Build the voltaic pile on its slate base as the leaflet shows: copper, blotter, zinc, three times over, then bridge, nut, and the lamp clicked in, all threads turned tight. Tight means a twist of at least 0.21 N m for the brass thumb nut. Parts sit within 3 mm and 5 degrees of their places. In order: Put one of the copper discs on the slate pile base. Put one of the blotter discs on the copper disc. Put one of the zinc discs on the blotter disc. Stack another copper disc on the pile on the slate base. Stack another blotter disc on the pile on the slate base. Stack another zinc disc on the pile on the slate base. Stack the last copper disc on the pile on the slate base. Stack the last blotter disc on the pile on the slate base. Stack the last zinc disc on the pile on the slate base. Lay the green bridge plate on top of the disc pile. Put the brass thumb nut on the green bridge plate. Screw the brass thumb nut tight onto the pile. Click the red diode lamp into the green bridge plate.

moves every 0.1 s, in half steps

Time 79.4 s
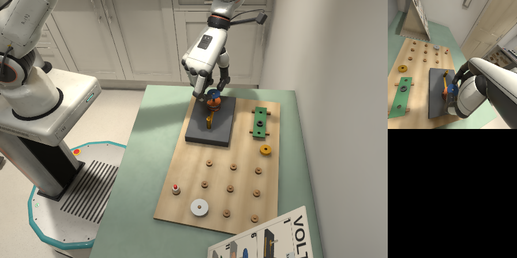C550 R508645403511599489433500426017t524539655i524592657m509563596r486559585l470557577e420553426

R497520498
R498526499t500502499i500498499m500500501
R498522499t500501500i500499500
R498512499t500499500i500501500m500500499
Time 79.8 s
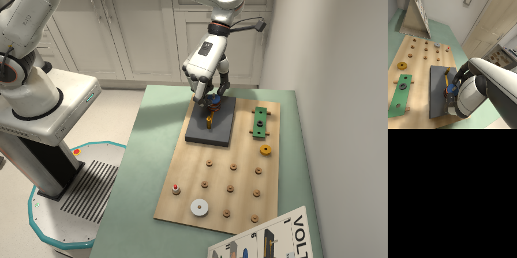C550 R509650403512599489433500426017t524539655i524592657m509563596r486559585l470557577e422555426

R496502499i500502500m500500499
Rt500498500i500502500
Rt499496500i499505500m500500502r500499502l500500501
R498498499t499496500i499505500m500499506r500498504l500499503
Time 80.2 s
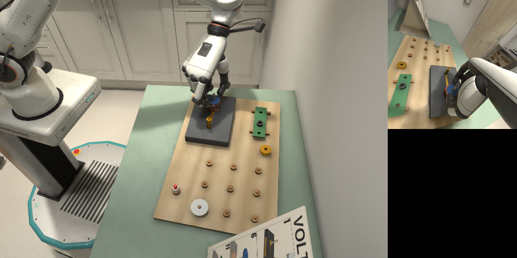C550 R508650403512599489433500426021t524537655i524595657m509563596r486559586l470557578e421554426

Rm500499507r500498505l501498504
Rt500499500i500502499m500500506r500498504l501498504
Rm500500504r500500503l500500502
R497492498r500500503l500500502
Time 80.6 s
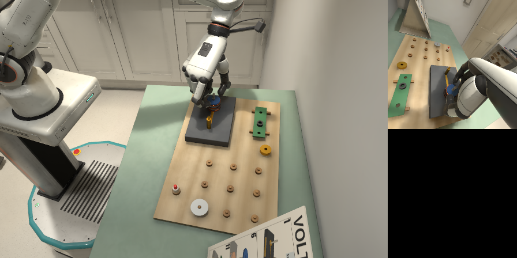C550 R508650403512599489433500426025t524534655i524599656m509562604r486557592l469555583e422555426

R497484498l500501502
R498476499m500500501
R496470495500498500500t500498500i500501500
R491474471500486500500
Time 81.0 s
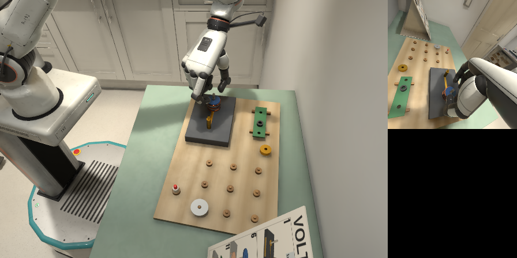C550 R508645402512599490434500425026t523533655i524600656m509562605r486557594l469556584e420553426

R488478442500472500500i500501500
R484480417500466500500
R481480404500466500500
R480484399498466499500
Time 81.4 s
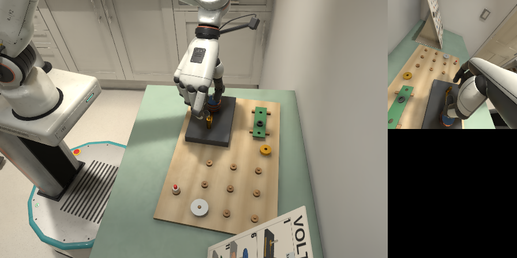C550 R505642384514599494455501411027t523532655i524600656m509562605r486557594l469556584e411544420

R481488397498466499500
R481492397497466500500
R480496394497466500500
R479500396498466499500
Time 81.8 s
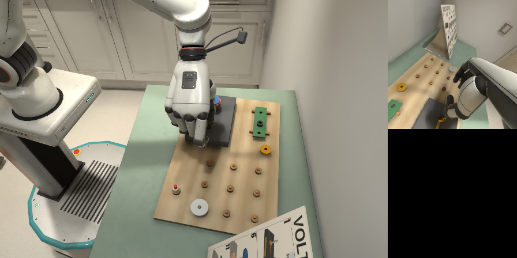C550 R502641362515599498480501402027t523532655i524600656m509562605r486557594l469556584e401538413

R480502399498466499500
R479506396498466499500
R482512395497466498500
R481522397497466498500
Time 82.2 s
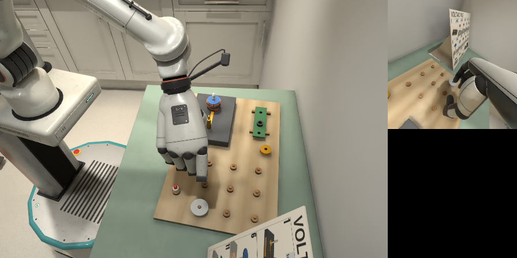C550 R499644340515599502506501400027t523532655i524600656m509562605r486557594l469556584e395536406

R482532403498466499500
R484544417498468499500
R486554428497470498500
R490552453498480496500
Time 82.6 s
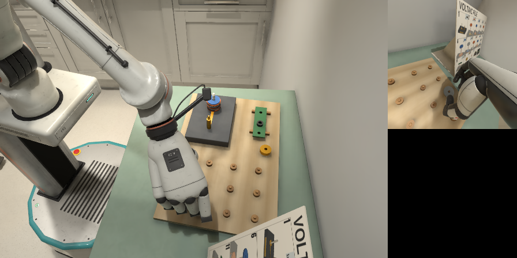C550 R496654323514599506530501404027t523532655i524600656m509562606r486557594l469556584e395538397

R495542479
R498522496
hold
hold
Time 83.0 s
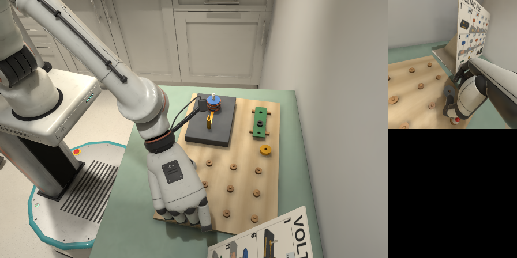C550 R496659322515599505531501405027t523532655i524600656m509562606r486557594l469556584e397540394

hold
hold
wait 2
R499500502
hold
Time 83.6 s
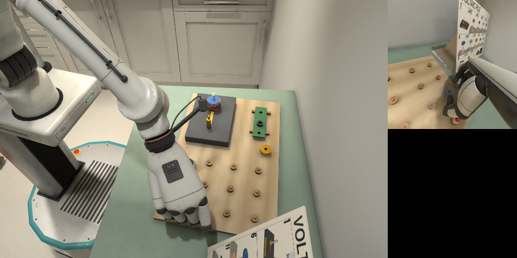C550 R496659322515599505531500405027t523532655i524600656m509562606r486557594l469556584e397540394

hold
hold
R502510501
R505520504
R503524502
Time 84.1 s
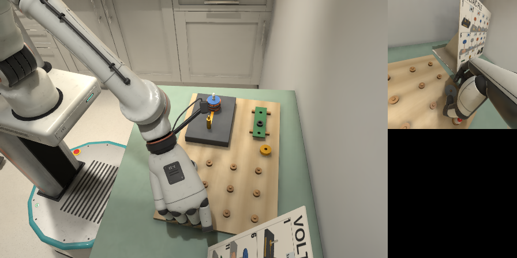C550 R497661322515599505530501405027t523532655i524600656m509562606r486557594l469556584e398541394

R499518502t500505500i500497500
R497512500t501507500i501495500
hold
Rt500499500i499500500
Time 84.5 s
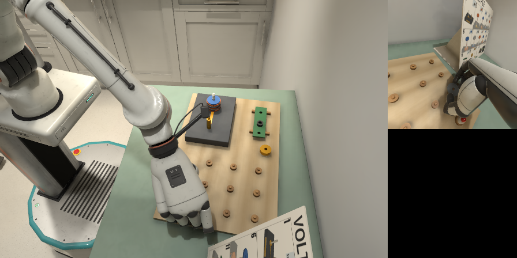C550 R497664322515599505531500405020t524538655i524597656m509562606r486557594l469556584e399542393

R497500500t500501499i500499499m500500498r500501499l501500499
Rt500502499i500497499m500499495r500500496l501501496
hold
Rt500503499m500500495r500500496l501501496
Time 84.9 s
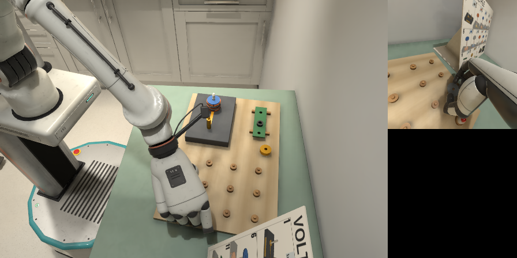C550 R497664322515599505531500405020t524538654i524596656m509561601r486557590l470557581e399542393

Ri500497499m500500495r500500496l500501497
Rr499500496l500501497
Rm500500496r499501496l500501497
Rm500501496r500501496l500501497
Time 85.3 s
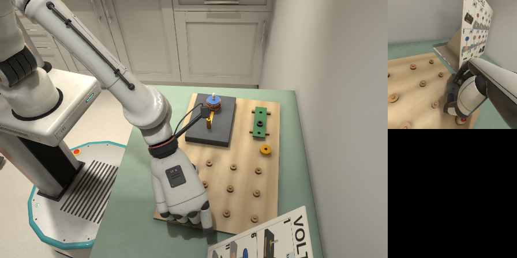C550 R497664322515599505530500405019t524538654i524596656m509561595r486557585l469558577e399542393

R499494502
R499488502t500503500m500501497r500502498l500500498
R497484500
R499478502i500498500m500501499r499502499
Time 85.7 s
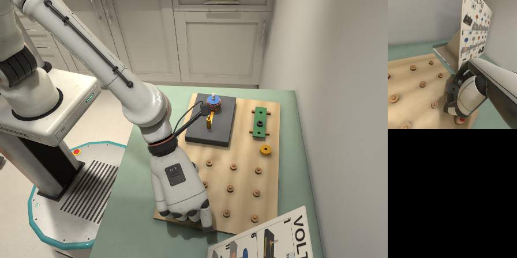C550 R497663322515599505530500405019t524538654i524595655m509562592r486559582l469558574e399541393

R500460507500498500500t500501499m500500502r499501501l501500501
R501444518500496500500m500500503r500500502l501499502
R504434542499492502500m500500504l501499502
R509434569499490502500t500502500r500499502l501499502
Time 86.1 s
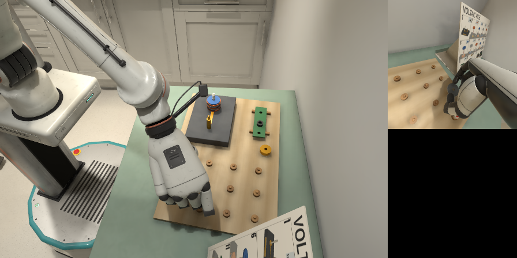C550 R498651329515599505534500406020t524538654i524595656m509563595r486559584l470557576e394537397

R514442589500490500500
R515458595502490501500
R515470602502490501500t500503499
R517476606502488501500i500497499m500500499r500501499l500500499
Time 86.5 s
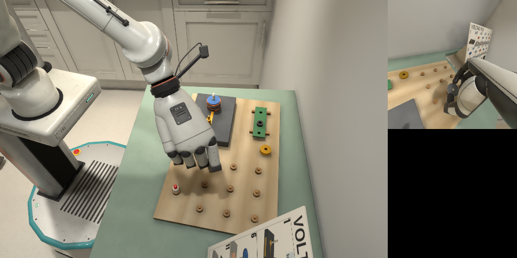C550 R501643347514599505540499408019t524538655i524595656m509563596r486559585l470557577e388533406

R515484605503488500500t500504499m500500498r500501498l500501499
R515488605503490500500m500500497r500501497l500501498
R514492607503490500500
R516494608502488501500m500500498l501500498
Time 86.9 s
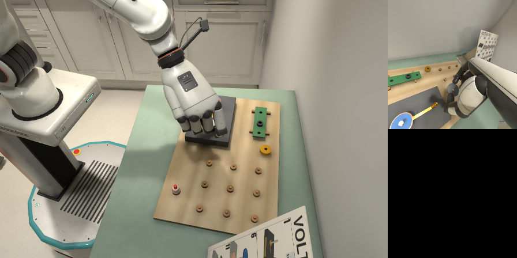C550 R504640372514599506547499412019t524539655i524595656m509563593r486560583l469558575e384531413

R517496606502488501500r500501499
R517500606503490500500
R515502602503492500500
R514504597502494501500
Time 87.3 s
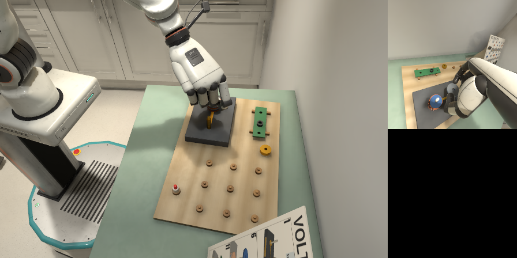C550 R507640392514599507553499415019t524539655i524595656m509563592r486560582l470558574e384530417

R511504577
R507504552503498500500
R503500527
hold
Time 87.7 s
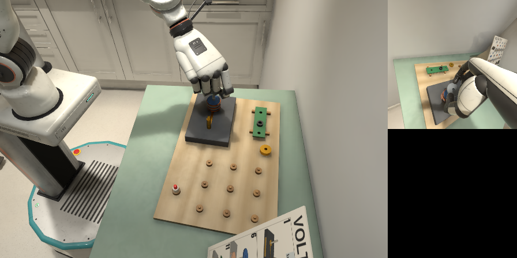C550 R509640405513599507554499416019t524539655i524595656m509563592r486560582l470558574e386531420

Rt501503499
Rt501502499i500498499m500500501r500499501l500500501
Rm500500503r500499502l500500502
Rr500499503l500499503
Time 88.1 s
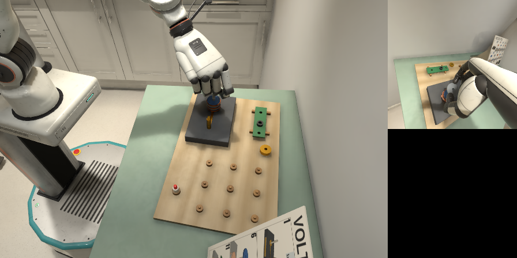C550 R509640405513599508554500416019t524538655i524595656m509563594r486559584l469558576e386531420

Ri500498500m500500503
hold
hold
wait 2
R497498498
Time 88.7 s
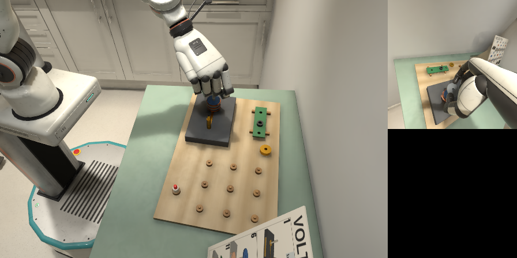C550 R509640405513599508554500416019t525538654i524595657m509563596r486559585l469557577e386531420

hold
hold
hold
R496506499
R493512500
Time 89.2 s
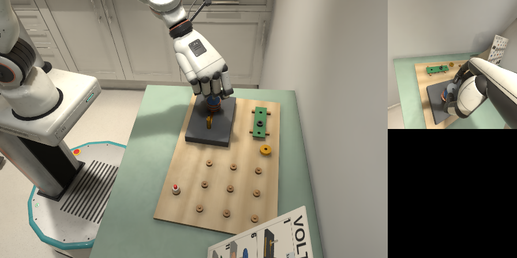C550 R509642404513599508554500416019t525538654i524595657m509563596r486559585l469557577e386531420

R493514500
R496512499
R498514499
R498516499
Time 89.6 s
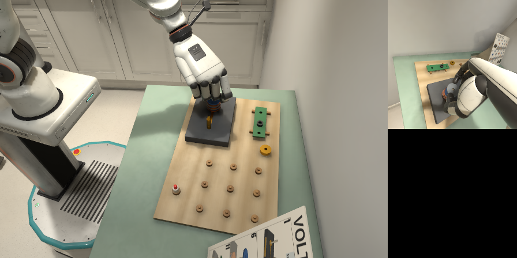C550 R509645404513599508554500416019t525538654i524595657m509563596r486559585l469557577e387531420

R498520499
R498524499t500501500
R498518499i500499500
R496510499t500499500i500501500
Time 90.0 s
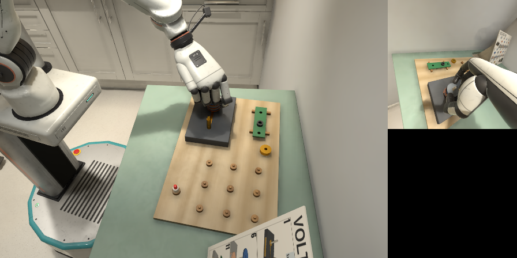C550 R509649404513599508554500416020t524538655i524595657m509563596r486559585l469557577e389532420

R496502499t500499500i500502500
Rt500498500i500503500
Rt500497500i500503500
Rt499495500i499504500m500500501r500500501l500500501
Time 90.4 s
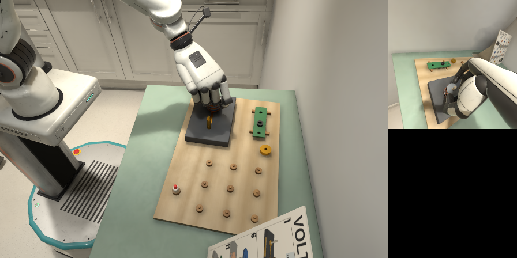C550 R508650404513599508554500416024t524536655i524599657m509563596r486559585l469557577e389532420

Rm500499505r500498504l500500502
Rm500499507r500497505l500500502
Rm500499506r500498504l500500502
R498492499m500500504r500500503l501500502
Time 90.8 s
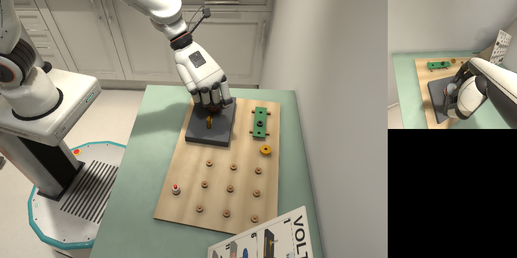C550 R508650404513599508554500416028t523532655i523601657m509561603r486556590l469557580e389532420

R498486499r500500503l501500502
R498476499l500500502
R500470497500498500500t500502500i500498500m500500501r500500502l501499504
R513476492500486500500t500504499m499500500r500501500l501499502
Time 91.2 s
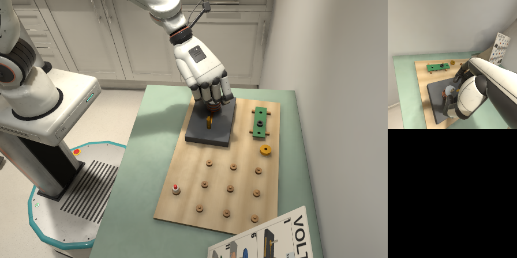C550 R509646404513599508554500416027t523532655i523601657m509562605r486556593l469556583e387532420

R532486486500472500500t500502500m500500501r500501501l501499502
R548494478502466501500
R558494475500464500500
R564498470500464500500
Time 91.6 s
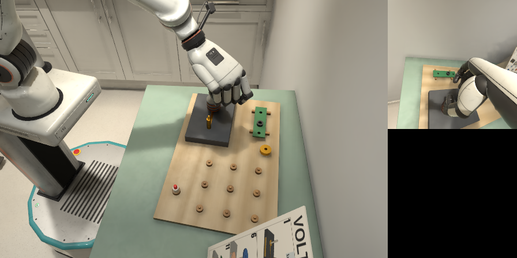C550 R520644400509599511575501434025t523535655i523599657m509562606r486557594l470555585e392534417

R567502469501466498500
R563508471501468498500
R563512471500466497500
R559522474501466496500
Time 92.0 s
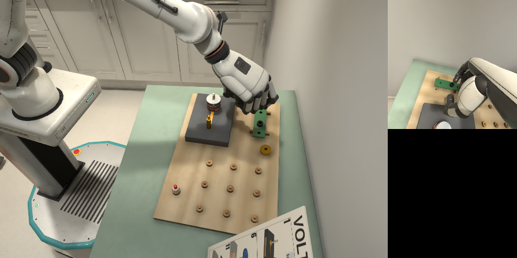C550 R534647395505599513589501455025t523535655i523599657m509562606r486557594l470555585e404540412

R553532474501468496500
R541540481501468496500
R528544488502468497500
R516540492502478497500
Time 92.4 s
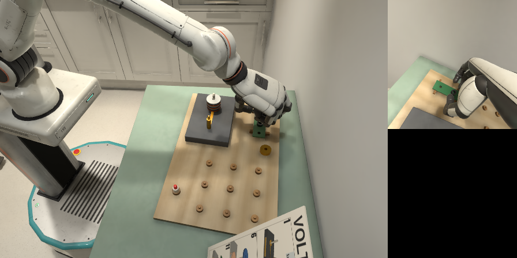C550 R543656391502599515597501478025t523535655i523599657m509562606r486557594l470555585e415549406

R505528496502492497500
R498514499
hold
hold
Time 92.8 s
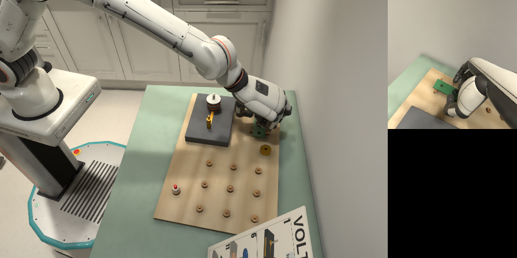C550 R543659391503599515598501479025t523535655i523599657m509562606r486557594l470555585e416551404

R497512498500502497500
R498524496
R498526499500502500500
R498518499t500503500i500497500
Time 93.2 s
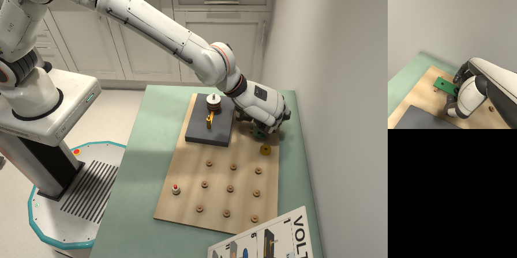C550 R543663391503599515598500478024t523535655i523599657m509562606r486557594l470555585e418552404

R497512500t501505500i501494500
R498506499t501505500
Ri501494500
Rt500497500i500499500
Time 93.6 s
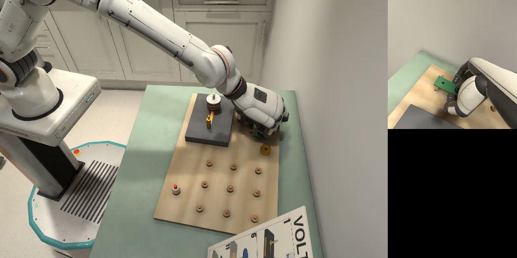C550 R543665391504599515598500478017t524539655i524593657m509562606r486557594l470555585e418553404

Rt500499499i500498499m500500499r499500499l500500499
Rt500503498i501496497m500499495r500500496l500500496
Rl501500496
Rt500505499i500495499m500500495r500500496l501501496
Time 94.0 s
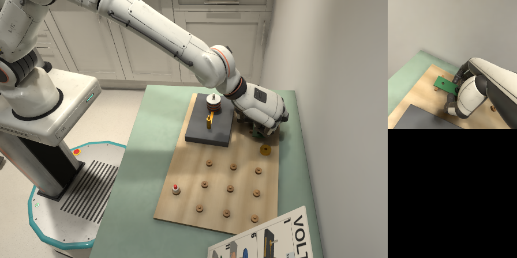C550 R543665391504599515598500478017t524538654i525592655m509561601r486557590l470556581e418553404

Rm500500495r500500496l501501496
Rr500500496
Rm500500496r500501496l500501497
Ri501496498m500500496r499501496l500501497
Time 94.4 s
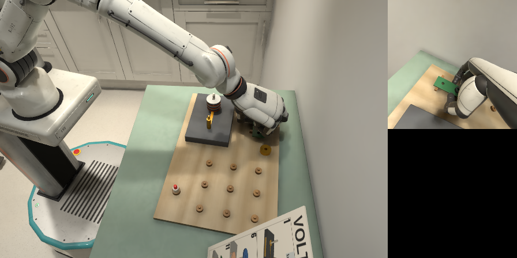C550 R543665391504599515598500478016t524539654i524592657m509561596r486557585l470557577e418553404

R497494500
R497488500m500500496r499501496l500501497
R498482499
R497478498m500501497r500502497l500501498
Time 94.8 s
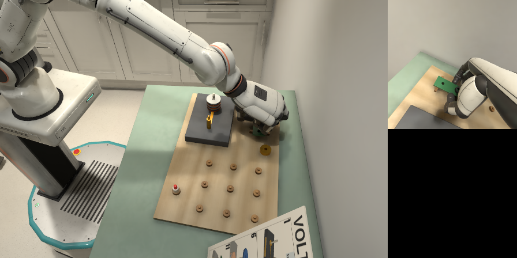C550 R543662391504599515598500478016t524539654i525591656m509561591r486558581l469558573e418552404

R494464498
R490448500m500502499r500502499l500501499
R476432502
R459426505
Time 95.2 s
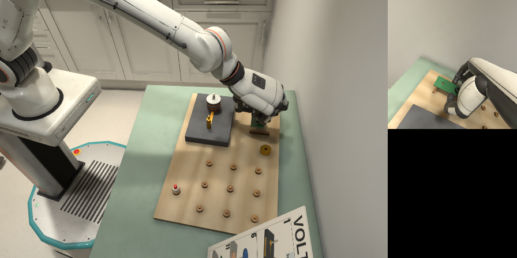C550 R540651391504599515597499478017t524539654i525591656m509563590r486560580l469560572e413547405

R441430506
R424442509
R411462510500498503500
R407476512
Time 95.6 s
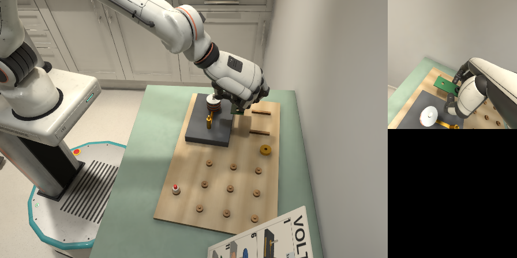C550 R524640393505599515598499478018t524539654i525591656m509563590r486560580l469560572e397537408

R407492512
R413500511500498503500
R430506508
R452506505
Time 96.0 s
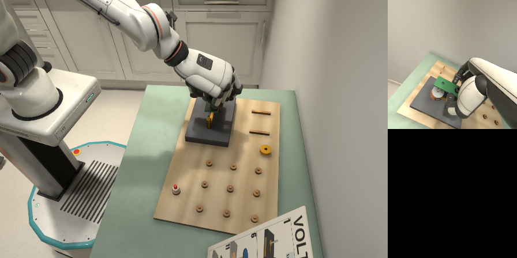C550 R508640395505599515598498478018t524539654i525591656m509563590r486560580l469560572e383530412

R476504502
hold
hold
hold
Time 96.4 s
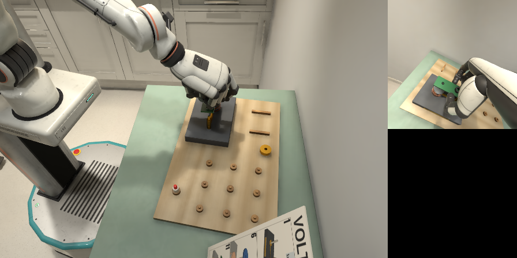C550 R506640395504599515598500479018t524539654i525591656m509563590r486560580l469560572e381530412

hold
hold
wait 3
R500510500498504503500
R504520498495506506500
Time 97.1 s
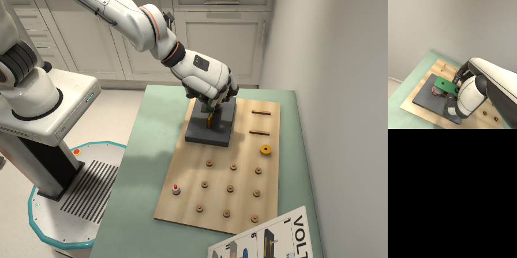C550 R506641395502599514597501478018t524539654i525591656m509563590r486560580l469560572e382530412

R503518500
R500510500
R498506499
R498506499
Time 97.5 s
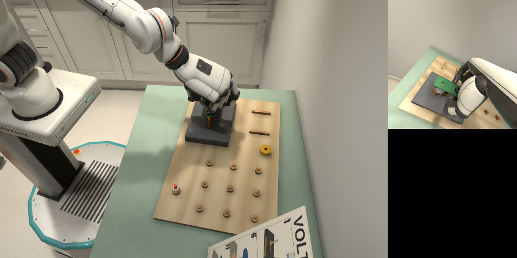C550 R507645395501599513597503476018t524539654i525591656m509563590r486560580l469560572e384531412

R498506499
R497506500
hold
hold
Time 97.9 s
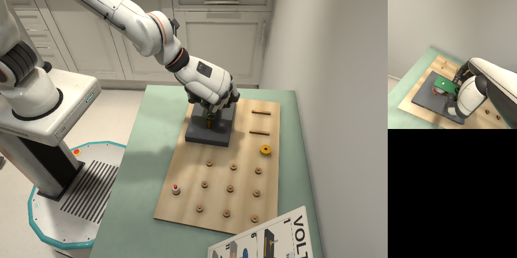C550 R507646395501599513597502476017t524539654i525591656m509563590r486560580l469560572e385531412

Rt501505498i500496499m500501499r500501499
hold
hold
hold
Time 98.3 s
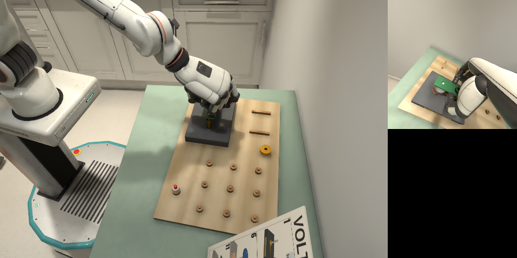C550 R507646395501599513597502476018t524539654i524592657m509564589r486561579l469560572e385531412

hold
R498500499500500497500
R498502499
R497504498498498499500
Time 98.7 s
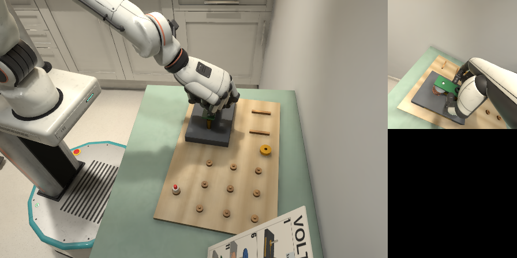C550 R507647395502599513597501476018t524539654i524592657m509564589r486561579l469560572e385531412

R498506499
R497508500
R497510500t501503500i501497499
R497510500t500501500i500499500
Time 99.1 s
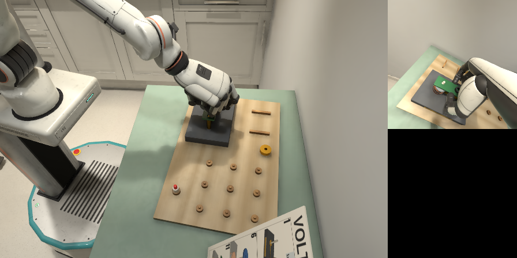C550 R507649395502599512597501477018t524539654i524592657m509564589r486561579l469560572e386531411

R498508499t500499500i500501500
Ri500501500
Rt500498500i500502500
Rt500498500i500503500
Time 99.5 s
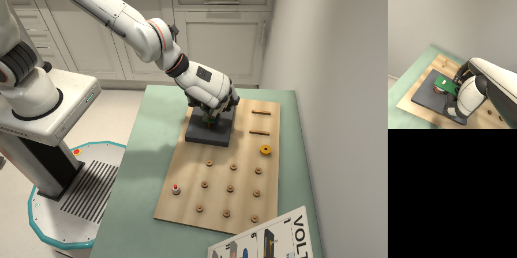C550 R507650395502599512597501477020t524537654i524594657m509564589r486561579l469560572e387532411

Rt499495501i499506499m500499503r500499502l500499502
Rt499497500m500499508
Ri499502500m500499508r500497508l501497507
Rm500500509r500498506l502496506
